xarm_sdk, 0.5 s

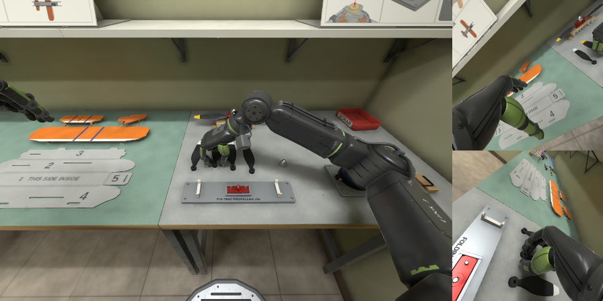R 453 35 15, 1 0 -100, 18 98 0, 17, tips 15 30 125, 24 63 125, 7 62 125, -10 40 66, -21 39 60. L 334 370 218, 0 0 -100, -100 0 0, 96, tips 15 12 123, 21 -106 124, 4 -106 125, -13 -107 122, -28 -104 102. Base. Head 0 43. Camera 104 2 394, 73 0 -68, 0 -100 0
right.set_servo_cartesian([453.1, 34.7, 15.2, -179.8, 0.4, 169.5])
right.set_gripper_position(154)
right.move_thumb(14.8, 30.1, 124.8)
right.move_index(23.6, 63.4, 125.1)
right.move_middle(6.5, 61.6, 125.3)
right.move_ring(-10.1, 40.2, 66.2)
right.move_little(-21.0, 39.2, 60.0)
left.set_servo_cartesian([333.8, 369.6, 218.2, 179.9, 0.0, -89.9])
left.set_gripper_position(850)
left.move_thumb(15.1, 12.0, 123.1)
left.move_index(21.1, -105.7, 124.2)
left.move_middle(4.0, -106.2, 125.3)
left.move_ring(-12.5, -106.9, 121.5)
left.move_little(-28.1, -104.4, 102.2)
base.move(0.0, 0.0, 0.0)
head.move(-0.1, 43.0)

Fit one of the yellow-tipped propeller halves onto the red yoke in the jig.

right.set_servo_cartesian([453.0, 34.8, 14.9, -179.9, 0.3, 169.5])
right.set_gripper_position(0)
right.move_thumb(15.3, 38.3, 123.4)
right.move_index(23.6, 59.3, 125.2)
right.move_middle(6.1, 56.2, 124.4)
right.move_little(-21.3, 39.2, 59.8)
left.set_servo_cartesian([333.6, 369.4, 218.4, 179.9, -0.1, -89.9])
base.move(-0.2, 0.0, 0.0)
head.move(-0.2, 43.0)
